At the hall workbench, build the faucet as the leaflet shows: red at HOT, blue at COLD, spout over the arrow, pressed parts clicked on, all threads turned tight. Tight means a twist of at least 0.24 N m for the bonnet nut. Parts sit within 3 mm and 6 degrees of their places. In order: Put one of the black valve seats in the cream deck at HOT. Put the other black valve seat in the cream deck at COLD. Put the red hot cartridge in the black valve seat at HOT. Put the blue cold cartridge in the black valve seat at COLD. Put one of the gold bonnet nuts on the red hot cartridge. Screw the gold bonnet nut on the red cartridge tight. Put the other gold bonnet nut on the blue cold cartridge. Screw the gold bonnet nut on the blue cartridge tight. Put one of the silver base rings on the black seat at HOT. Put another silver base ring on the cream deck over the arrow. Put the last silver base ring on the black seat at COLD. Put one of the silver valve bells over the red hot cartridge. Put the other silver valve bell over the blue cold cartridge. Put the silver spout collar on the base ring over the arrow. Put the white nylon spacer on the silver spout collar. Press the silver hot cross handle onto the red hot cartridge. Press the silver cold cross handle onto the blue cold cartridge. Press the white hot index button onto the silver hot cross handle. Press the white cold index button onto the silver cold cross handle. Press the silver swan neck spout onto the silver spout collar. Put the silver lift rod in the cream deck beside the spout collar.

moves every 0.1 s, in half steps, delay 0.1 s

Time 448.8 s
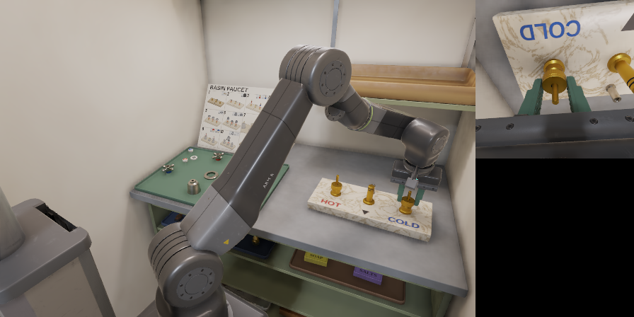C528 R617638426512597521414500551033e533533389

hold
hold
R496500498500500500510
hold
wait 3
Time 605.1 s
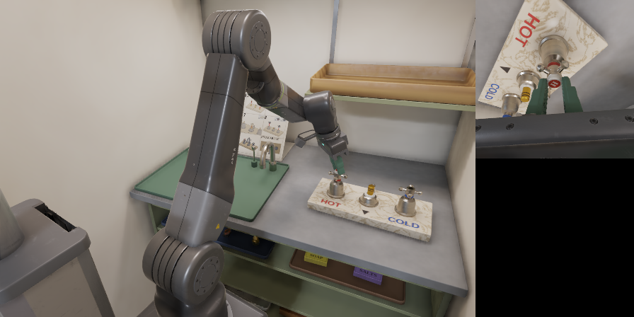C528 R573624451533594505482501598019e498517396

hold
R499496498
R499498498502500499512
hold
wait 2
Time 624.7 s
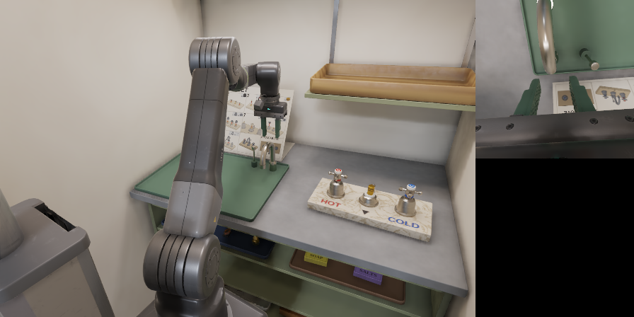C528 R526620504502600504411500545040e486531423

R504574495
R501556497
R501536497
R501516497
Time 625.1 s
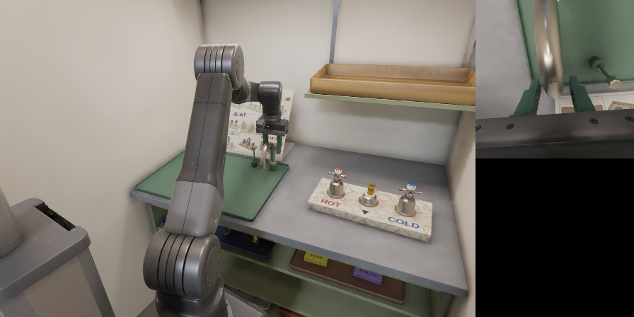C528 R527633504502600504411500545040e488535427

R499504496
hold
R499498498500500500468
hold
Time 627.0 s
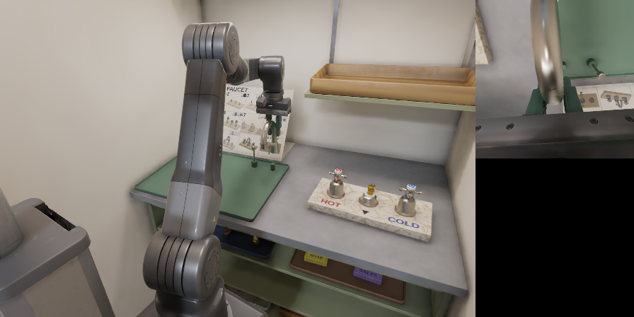C528 R527605489502600505411500545020e484518406

R540458414498502501500
R554474417497502502500
R564486420496502501500
R572494424497504499500
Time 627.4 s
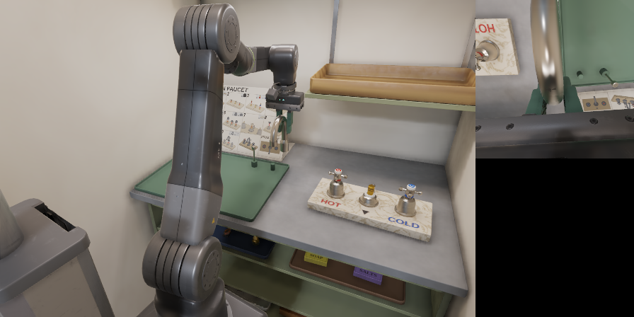C528 R537598471501600503411500546020e486513394

R574494425498504501500
R574496425
R575498426497502499500
R574498427497504499500
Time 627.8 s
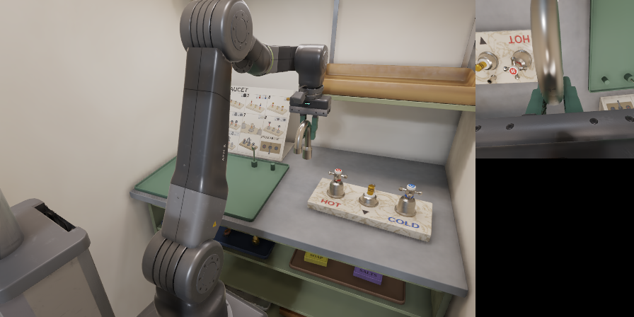C528 R553598455501600503412499548020e492512388

R573498426
R574498427497502499500
R576500431497504499500
R582510446
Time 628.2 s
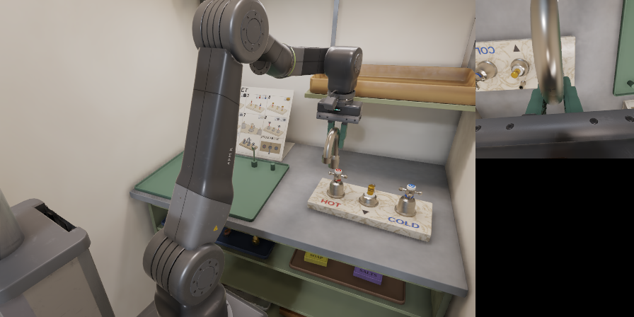C528 R569598439501600501413500550020e499513385

R586524470497502499500
R585540500
R575546521498502501500
R552544523
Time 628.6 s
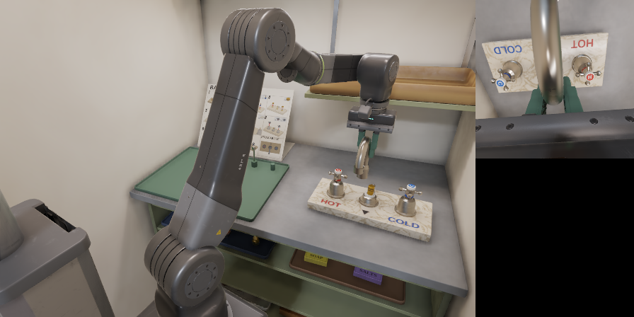C528 R588605435500600500414500551020e513521391

R530534516
R512516506
hold
hold
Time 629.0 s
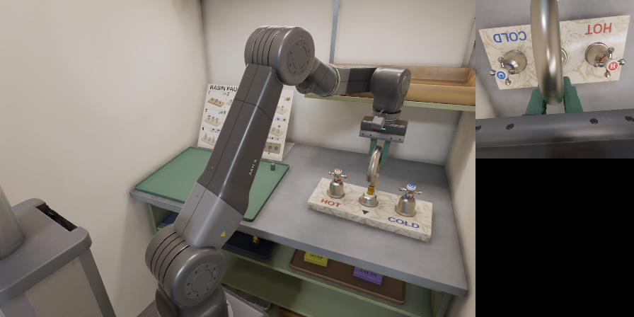C528 R595611437500600500414500552020e517525394

hold
hold
R496498501
R494498502
R494496502
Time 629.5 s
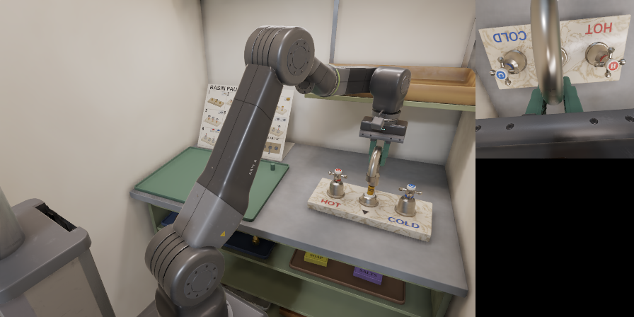C528 R594611438500600500414500552020e517524394

hold
hold
R497504499
R497510499
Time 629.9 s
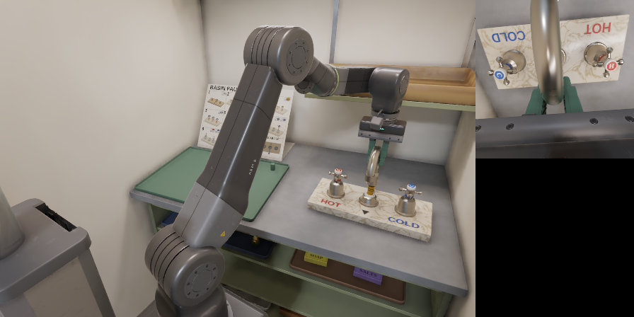C528 R594611438500600500414500551020e517525394

R497514499
R499512498
hold
R497502499
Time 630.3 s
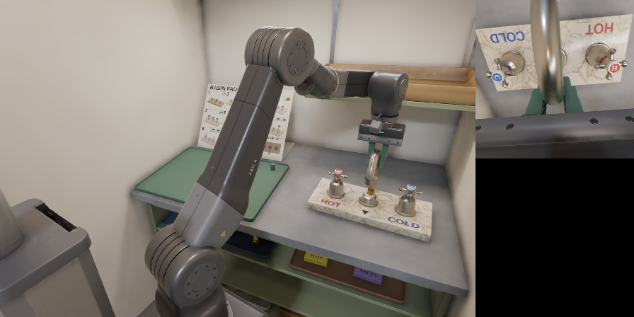C528 R594615438500600500414500551020e518525395

hold
hold
R497506499
R497514499
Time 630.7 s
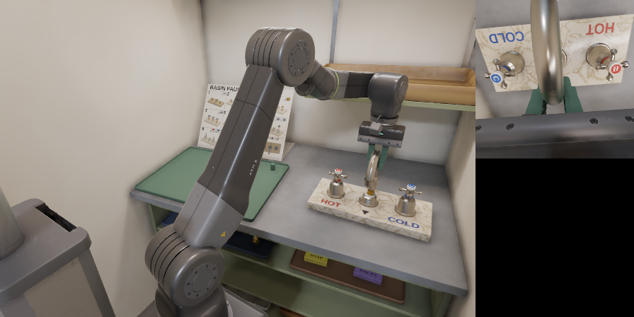C528 R594615438500600500414500552020e518525395

R497518499
R497516499
R497508499
hold
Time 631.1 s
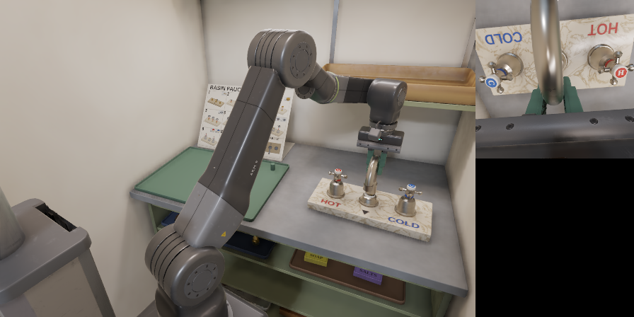C528 R594619438500600500414500552020e519526396

hold
R497508499
R497520499
R497528499
R497538499
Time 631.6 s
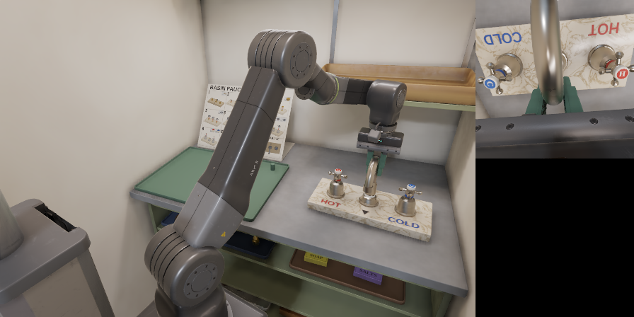C528 R594620438501600500414500551020e519526396

R497540499
R497538499498500501500
R497528499
R497516499
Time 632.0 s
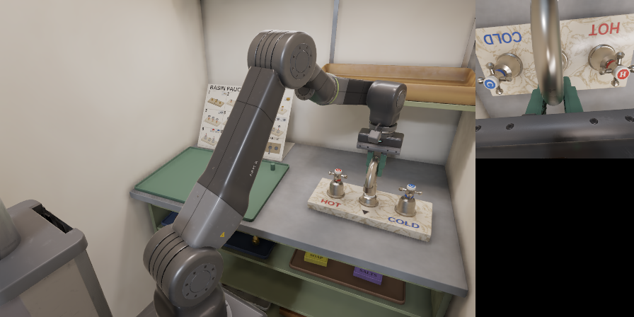C528 R594620438501600500414500551020e519527396

R497504499
R496494501
R496490501
hold
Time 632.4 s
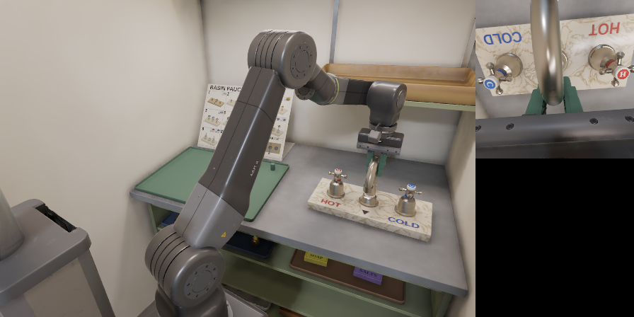C528 R594620438501600500414500551020e519526396

hold
R497494499
R497498499498500501516
hold
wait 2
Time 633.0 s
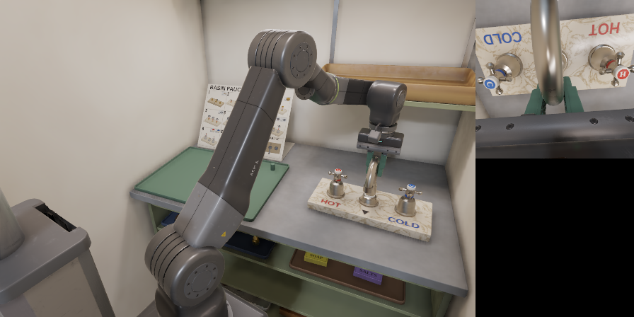C528 R594620438500600500414500551036e519526396

hold
hold
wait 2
R498500497
hold
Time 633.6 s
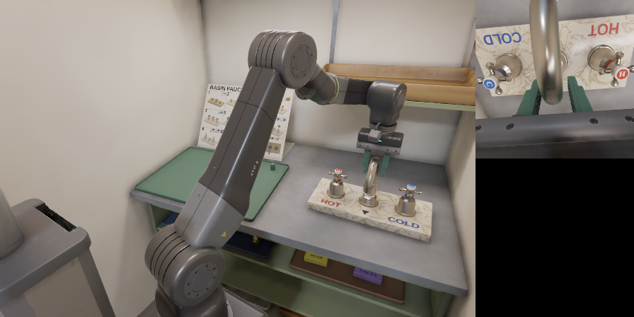C528 R594620438500600500414500551036e519527396

hold
hold
R499476498
R497448499
R496420501
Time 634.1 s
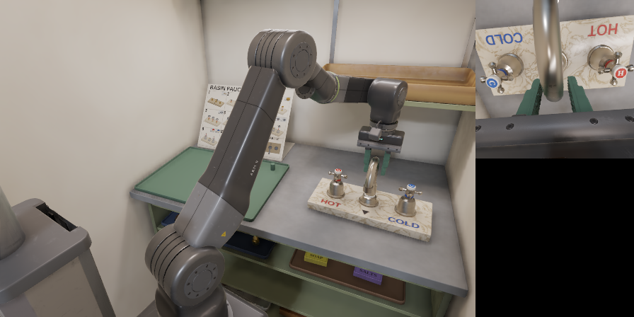C528 R594615438500600500414500551036e518525395

R488404501500498500500
R469400504502496499500
R446406510502494499500
R431412513502492499500
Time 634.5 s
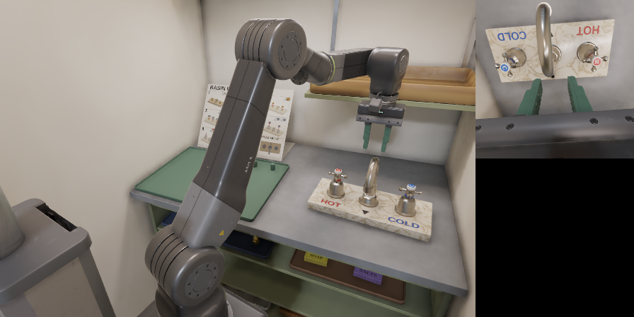C528 R588594439501600501413500549036e510519391

R427418514502492499500
R425420515502492499500
R425424518503492501500
R421430526503492501500
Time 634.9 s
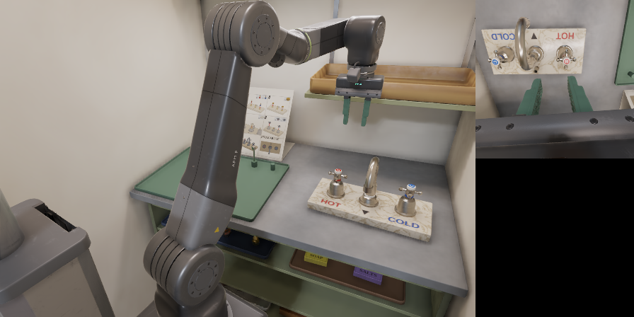C528 R572577443502600502410500543036e498513385

R416436533503490498492
R413448543503488498500
R412460549504488499500
R414476559503488501500
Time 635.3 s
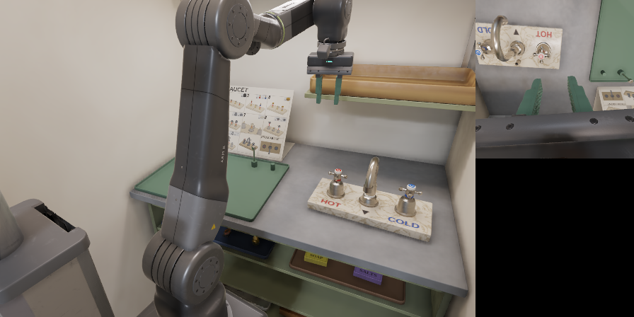C528 R554566452503600505407501536028e488509383

R414486566504488499500
R415500571504488499500
R420510570504490499500
R426526573506490501500
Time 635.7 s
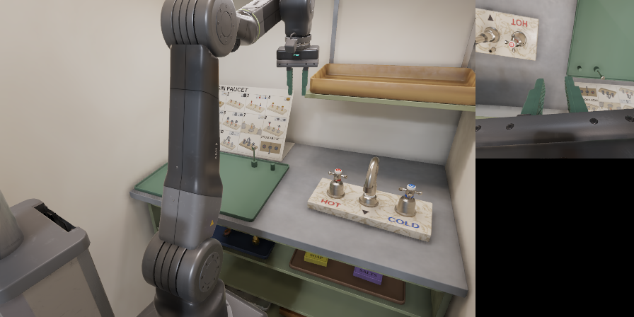C528 R536565468503600507404501528028e482509387

R433540573506490501500
R442556571503490501500
R452568567503492501500
R461576563503492501500
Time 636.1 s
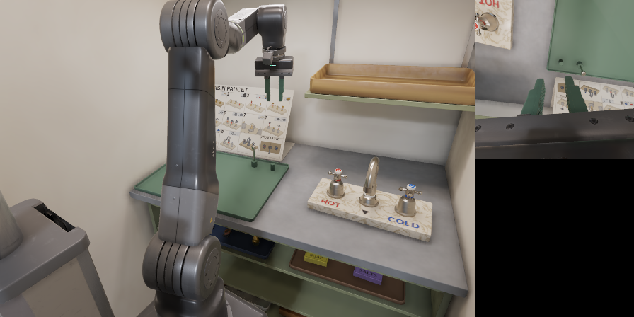C528 R523577484502600510402500521028e480513396

R468582559504494499500
R471586556504494499500
R473584555503494501500
R473586555503494501500
